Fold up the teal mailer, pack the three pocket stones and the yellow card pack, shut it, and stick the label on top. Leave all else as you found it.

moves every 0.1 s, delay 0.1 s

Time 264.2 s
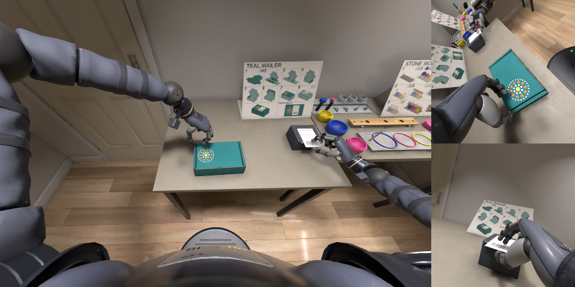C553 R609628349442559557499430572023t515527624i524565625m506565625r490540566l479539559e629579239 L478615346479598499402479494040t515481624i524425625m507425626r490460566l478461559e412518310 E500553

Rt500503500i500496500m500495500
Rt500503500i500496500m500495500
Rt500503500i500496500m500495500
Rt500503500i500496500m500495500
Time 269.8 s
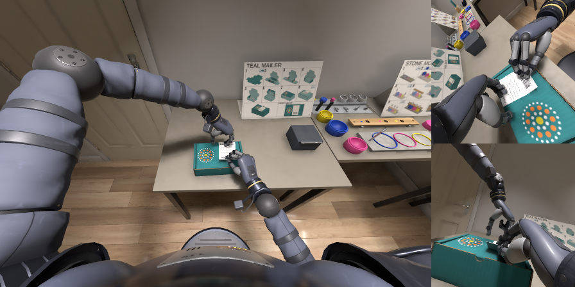C553 R510626329447554565504424565000t515540623i523550624m506551623r490543556l478542550e571625211 L502626350479598498402479494040t515481624i524426625m507426625r490460566l478461559e429533318 E500553

L498507499e496509501
L498507495e497504500
L498508488i500497501m500497501e498498499
L499508481m500496501e501494499
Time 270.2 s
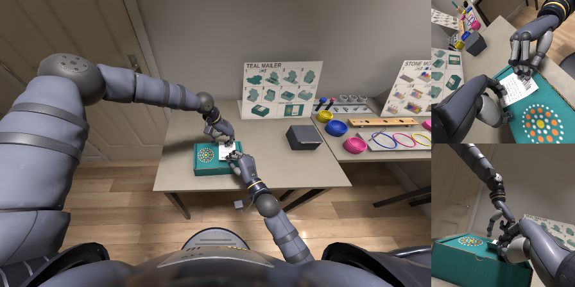C553 R510626329447554565504424565000t515540623i523550624m506551623r490543556l478542550e571625212 L502627350480598499402480494038t515481624i523428625m506428625r490460566l478461559e428536319 E500553

L498507479i501495501e501493499
L498507483i502493501m500495501
L498507489i502493501
R499500501501500500500t502509497i499495498m500497499 Li502492501m501495501
